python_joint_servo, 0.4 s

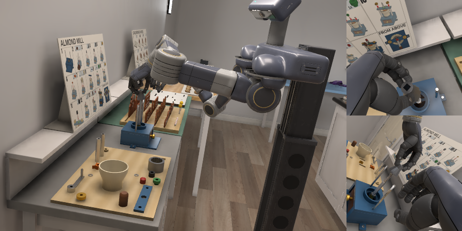R joints 58 48 -28 84 98 -102 -58, 471 -283 216, 22 48 -85, 31 79 53, 20, tips 15 30 124, 21 64 125, 4 64 125, -12 65 122, -28 67 109. L joints 2 99 -85 78 69 -81 94, 522 -119 231, -8 -32 -95, -98 -17 14, 16, tips 15 -31 124, 24 -62 125, 6 -61 125, -10 -43 56, -22 -42 51. Torso joints 588. Base. Camera 272 1210 549, 7 -95 -29, -99 -11 13
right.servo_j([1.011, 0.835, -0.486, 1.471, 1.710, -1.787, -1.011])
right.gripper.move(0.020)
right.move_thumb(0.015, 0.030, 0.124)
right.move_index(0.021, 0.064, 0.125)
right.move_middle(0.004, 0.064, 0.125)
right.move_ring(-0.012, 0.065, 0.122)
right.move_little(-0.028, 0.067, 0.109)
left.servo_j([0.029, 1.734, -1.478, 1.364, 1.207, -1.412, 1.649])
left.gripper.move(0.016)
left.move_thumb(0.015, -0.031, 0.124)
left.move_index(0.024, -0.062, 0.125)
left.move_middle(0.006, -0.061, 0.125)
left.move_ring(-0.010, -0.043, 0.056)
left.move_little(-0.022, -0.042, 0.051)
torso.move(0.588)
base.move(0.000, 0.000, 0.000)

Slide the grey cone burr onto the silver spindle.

right.move_thumb(0.015, 0.029, 0.124)
right.move_middle(0.004, 0.065, 0.125)
left.servo_j([0.030, 1.723, -1.482, 1.369, 1.199, -1.408, 1.656])
left.gripper.move(0.001)
left.move_thumb(0.016, -0.041, 0.121)
left.move_index(0.023, -0.057, 0.123)
left.move_middle(0.006, -0.056, 0.123)
